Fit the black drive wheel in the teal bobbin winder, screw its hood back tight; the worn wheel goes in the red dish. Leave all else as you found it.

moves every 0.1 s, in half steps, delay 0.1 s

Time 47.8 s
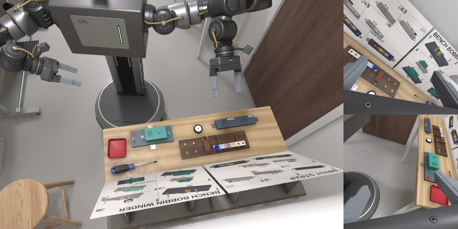C564 R417689383580559510541458419110e305675383 L560668354516558420419462456110e592640449

hold
R500496500 L500496500
R500486500e500486500 L500486500e500486500
R500472500e500472500 L500472500e500472500
R500458500e500458500 L500458500e500458500
R498448501e500450500 L499448503e497450504
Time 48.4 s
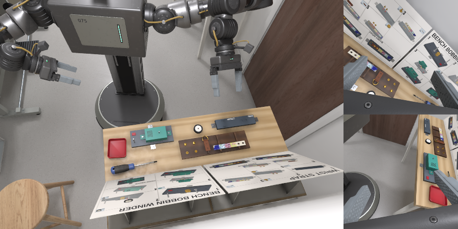C564 R417686383580559510541458419110e305670383 L560665354516558420419462456110e592635449

R500446500e502450499 L500446500e497446504
R500448500e502450499 L500448500e499448503
R501450502e500450500 L500450500e500450500
R500452500e500450500 L500450500e500452500
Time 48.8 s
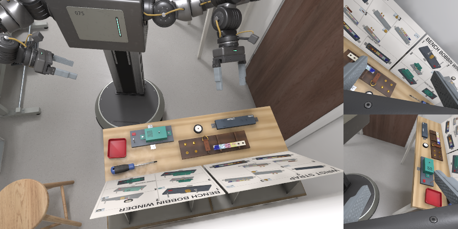C564 R417675383580559510541457419110e305660382 L560654354516558420419462456110e592625450

R500452500e500452500 L500452500e500452500
R498454501e500454500 L500454500e500454500
R498454501e500456500 L498454501e502456499
R500454500e500454500 L498454501e501456497
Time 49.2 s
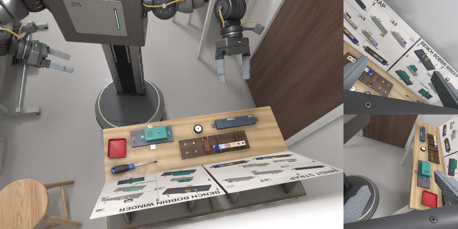C564 R417666383580559510541458419110e305651382 L560645354516558420419462456110e592616450

R500454500e500452500 L500454500e500454500
R500454500e500454500 L500454500e500454500
R500456500e500456500 L500454500e500454500
R500460500e500458500 L500460500e501460497
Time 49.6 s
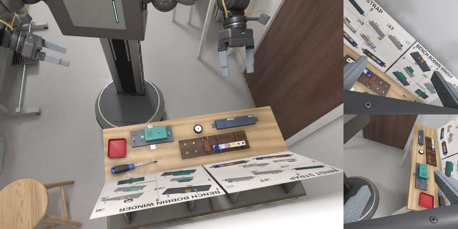C564 R417657383580559510541458419110e305642382 L560636354516558420419462456110e592607450

R500470500e499466503 L500470500e505470496
R500482500 L500482500
L500494500
hold
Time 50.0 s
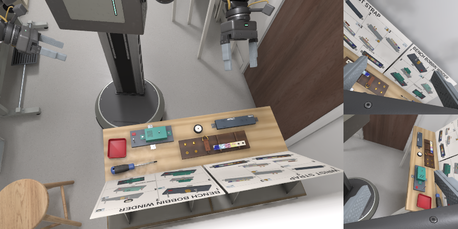C564 R417652383580559510541458419110e305638383 L560631354516558420419462456110e592603449

R500498500
hold
hold
B500500501
B500500508
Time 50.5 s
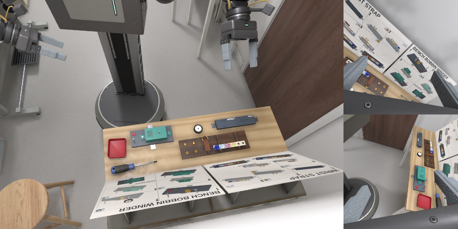C564 R417652383580559510541458419110e305638382 L560631354516558420419462456110e592603449

B500500519
B500500532
L504500503 B500500544
L504500505 B500500555
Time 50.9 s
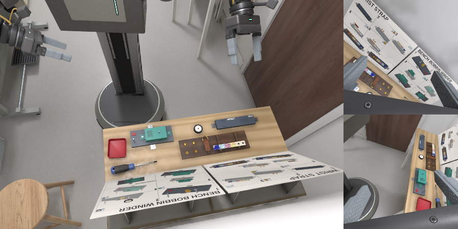C564 R424652381579559516547458423110e312638372 L569631365522558422422462450110e593603462

B500500563
R503500501 B500500571
B500500577
L501498502 B500500582
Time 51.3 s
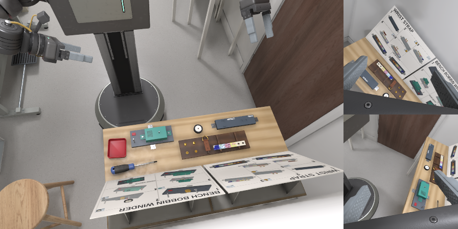C564 R440652380575559531561458433110e333638349 L586631392537558427434462436110e591603492

B500500583
B500500583
B500500581
B500500577
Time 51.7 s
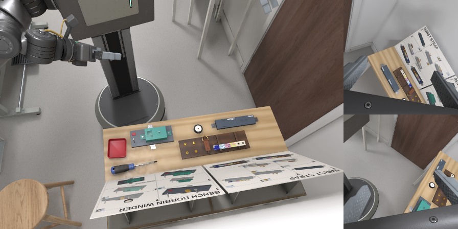C564 R460652383565559548575458450110e363638328 L599631429553558438450462422110e580604527

B500500571
B500500564
L499500498 B500500555
B500500544
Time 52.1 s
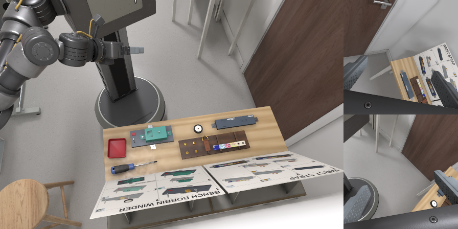C564 R475652389555559559583458465110e390638317 L603631460563558449466462414110e566604553

B500500532
L498498496 B500500520
R496500497 B501500509
L498500496 B510500502
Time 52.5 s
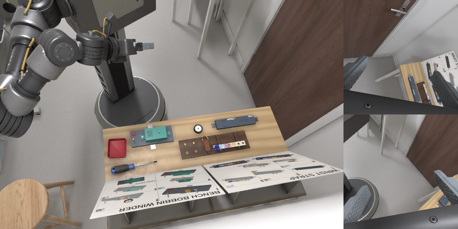C564 R480652392551559563586458470110e400638314 L603631471567558453472462412110e560603561

B524500499
L504502494 B540500499
B552500499
B559500499
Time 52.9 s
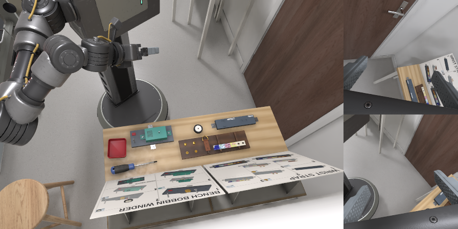C564 R488652381551559562585457470110e408638303 L611630460567558453471462412110e569603550

B558500500
B553500500
B542500500
B527500500
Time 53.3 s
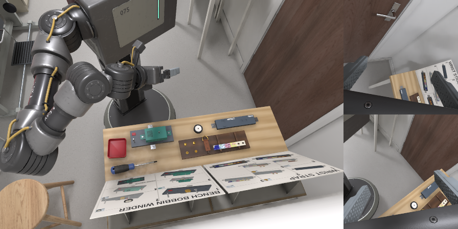C564 R504652364551559563586458470110e423638287 L627631442566558453472462412110e584603534

B511500498
B502500490
B499500475
L496498500 B500500459
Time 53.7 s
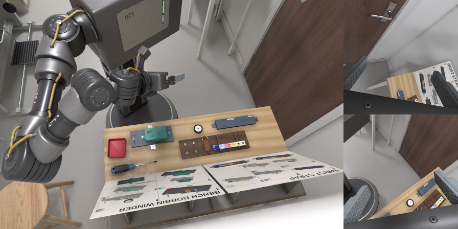C564 R503652362553559561585457468110e420638286 L628631437565558451469462413110e588603528

R499500494 B500500444
L503502488 B500500434
B500500427
B500500424
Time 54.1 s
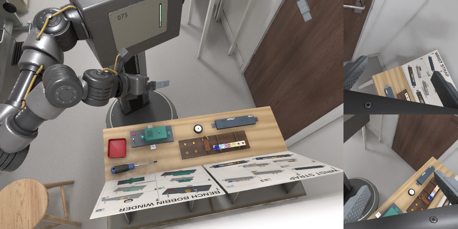C564 R489652355563559551578458453110e394638296 L626631406556558441454462420110e603602504

B500500424
R498500501 B499500429
B500500436
B500500448
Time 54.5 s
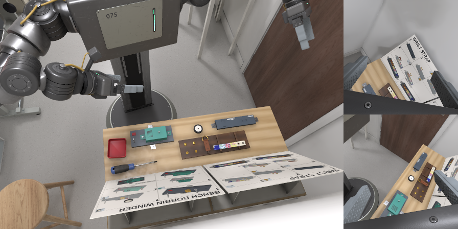C564 R472652352572559537566458438110e367638313 L616631374542558431439462431110e613602475

B500500463
L502498504 B500500478
R504500503
L504500505
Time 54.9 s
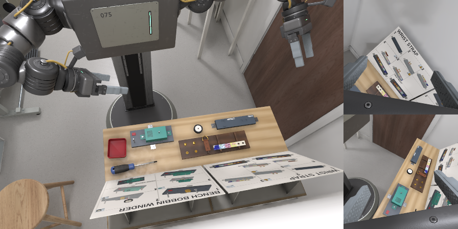C564 R465652351575559531561457434110e358638321 L611630363537558428434462436110e616602463

R504500500
hold
hold
hold
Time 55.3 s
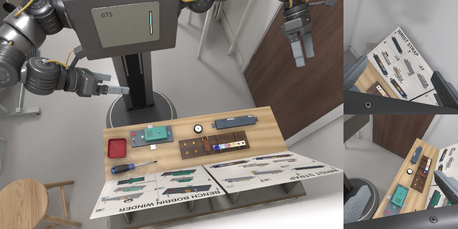C564 R466652351574559531562458434110e359638320 L612631363537558428434462435110e616603464

R502504499505506502460 L497516493501508497460e506520499
R505508497512512506460 L492538484504520494460e514544498
R509510496517518507460 L487564473507532492460e518562500
R511510495517520507460 L486576467508540489460e511556513
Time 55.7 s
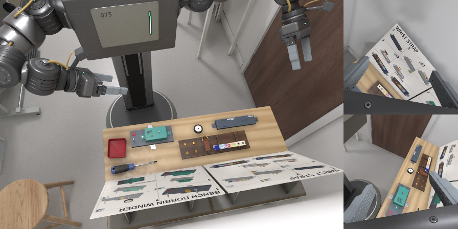C564 R467653351575559530558464427079e359638320 L610637361531559425426466443090e618609463

R509514496520524508471 L481594460509548487470e502540519
R509514496522528509500e500490500 L476604458508554485500
R508516494525530510500e489464501 L472612456510558484500
R510516493526530512500e481432507 L472612456510558484500
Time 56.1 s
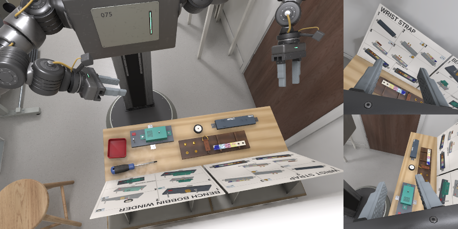C564 R469656350576560526546478414050e359636320 L606657353510562422408477470060e619617465

R512516492526530512500e483414510 L465610455510558484500
R512516492525528510500e488410512 L457608456510558484500
R510518493525528510500e496418511 L444602456510558484500
R507518492525530510500e503432507 L430594456510554484500
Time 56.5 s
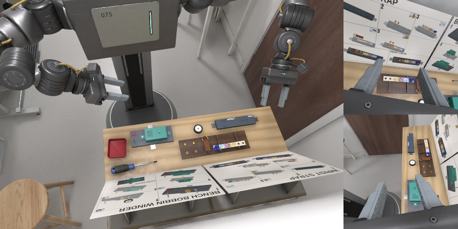C564 R471659349576561521529497404050e357619322 L598678344487567427401488507060e623626454

R507518492526530512500e514450502 L416584458509550487500
R509516491526530512500e521466497 L407574458509546487500
R510518493526530512500e523476493 L400564461509544487500
R511518495525530510500e523484491 L395554461507540488500
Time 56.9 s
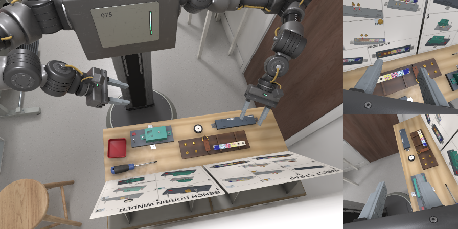C564 R473662347575564517508516402050e361612321 L581693336472573438407496537060e625642435

R509518496525530510500 L391546466506536490500
R509518496526530512500 L386540466506534490500
R508518494526530512500 L385534468506532490500
R510516493525530510500 L385532468506528490500e463534380
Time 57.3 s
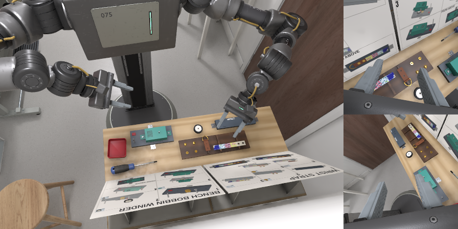C564 R475666346573567513487533406050e365610319 L559701329464578449419500558060e620655413

R510516493525530510500 L386532470507528492500
R509518496526530512500 L383530469505528493500
R509518496526530512500 L386530470505528493500
R509518496526530512500 L386530470505528491500e431516389
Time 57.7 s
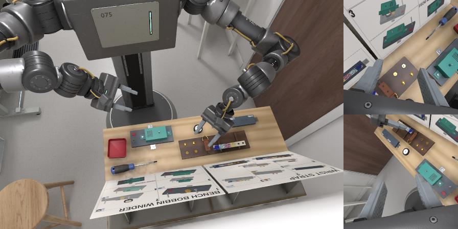C564 R477670345570570510466546418050e371609317 L537707324459582460431501573060e610660391

R509518496525530510500 L386528470506530490500e427498389
R508518494525530510500 L386530470506530490500e421496394
R508518494525530510500 L386530470505528493500e411502403
R509518496526530512500 L386530470505528493500e409492406
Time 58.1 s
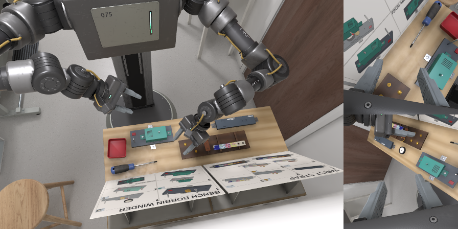C564 R479673344567574509447556437050e376608316 L514713318457586472447502585060e594661370

R510516497526528512500 L389528471505528491500e402484411
R510516497526528512500 L390528468505528491500e394486418
R509516496525530510500 L386530470505530491500
R509518496525530510500 L389532471505528493500
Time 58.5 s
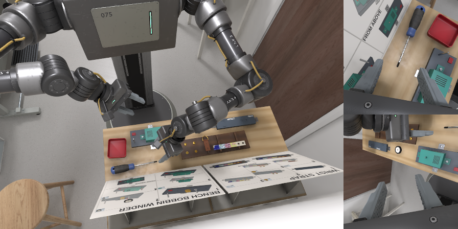C564 R481676343563577509432561459050e381606314 L492719312458589483465501594060e574659354

R509518496522526509500 L404544475504522494500
R507516497520524510500 L426560480503514496500
R508514498518520509500 L453564489
R509510500514516507500 L474554492
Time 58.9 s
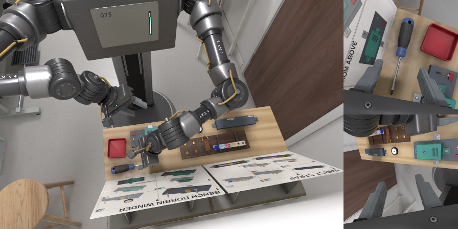C564 R482680342560580510423560480050e386607313 L476730308459591491476499597060e555662348

R506508499508510503500e511496499 L490532498
R503504501e507494501
Re501492502 L500500500497500499500
hold
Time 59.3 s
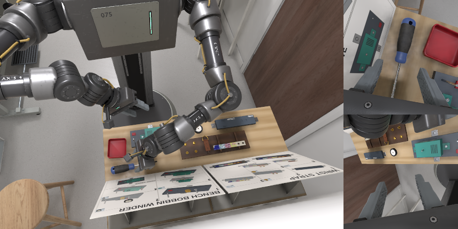C564 R483681342559580511421560486050e387606313 L475734308459591490476500597060e554664348

L500500500
L497508499
L490526498
L484542499
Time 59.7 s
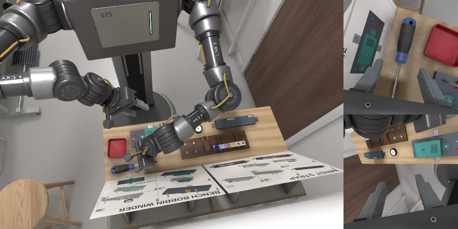C564 R483681342559580510421560486050e387606313 L475736307459591489476500597060e553665348

L481546498
L483542497
L485534496
L486530498
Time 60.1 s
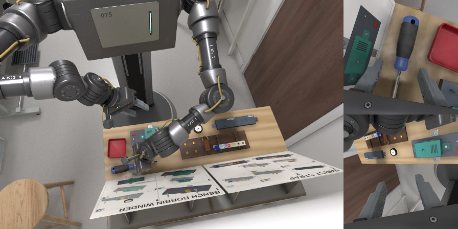C564 R483681342559580511421560486050e387606313 L471744307459591490476500597060e548669349

L489526496
L490522498
L493514499
hold
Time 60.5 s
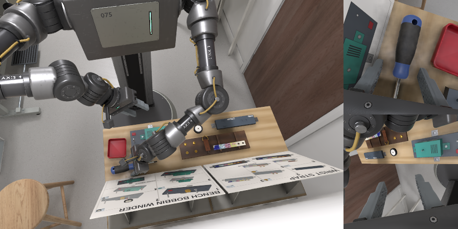C564 R483681342559580511421560486050e387606313 L469748306459591490476500597060e545671349

hold
L503498501500502500460
L503498501500502500460
L500500500500500500460
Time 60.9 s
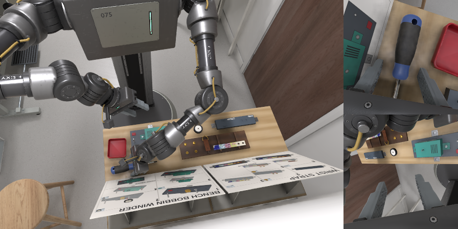C564 R483681342559580511421560486050e387606313 L469748306459591490477500597048e545671349

L500500500500500500460
L500500500500500500467
hold
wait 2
L510480502
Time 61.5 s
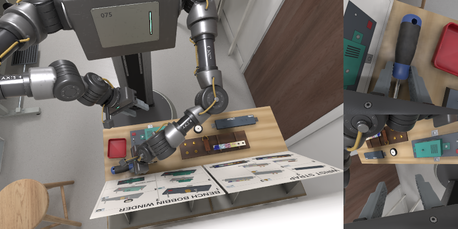C564 R483681342559580511421560486050e387606313 L469749306459591490477500597027e545671349

L522460505
L538438506
L545430512501500502500
L552426520499500507500
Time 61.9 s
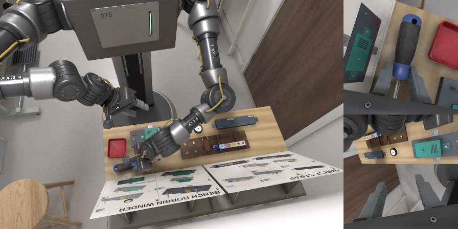C564 R483681342559580511421560486050e387606313 L475739307459591489476501597027e553666349

L556432533498502514500
L561444549495502522500
L563456563495502531500
L564464574495502536500
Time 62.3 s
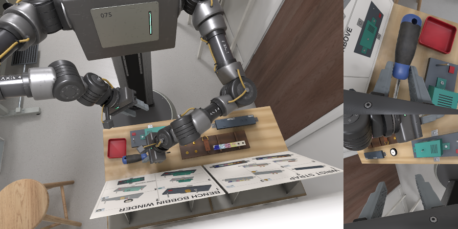C564 R483681342559580511421560486050e387606313 L487727316448584487477501597027e574666357

L563468576494504538500
L560470575492504539500
L559470574492504539500
L562470575492504539500
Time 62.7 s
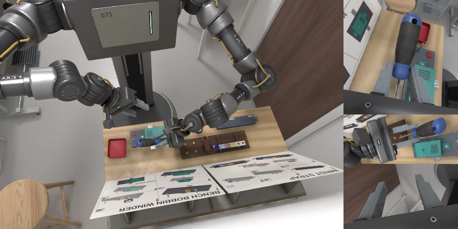C564 R483681342559580511421560486050e387606313 L499721330428568485479500598027e597672379

R501500502 L561468573492502539500
R512504503 L559468572492502539500
R527506505 L548466564491502537500
R540510505 L525462543491504537500
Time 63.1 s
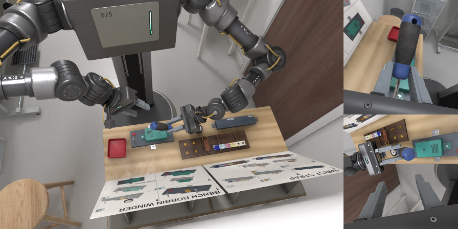C564 R485681343559580511421560486050e390607313 L510715344414547483480500598027e610672403

R545512507 L500458522491504537500
R538512506 L485462505494502529500
R526508503 L484470499495500522500
R512504503500500500500 L488482497
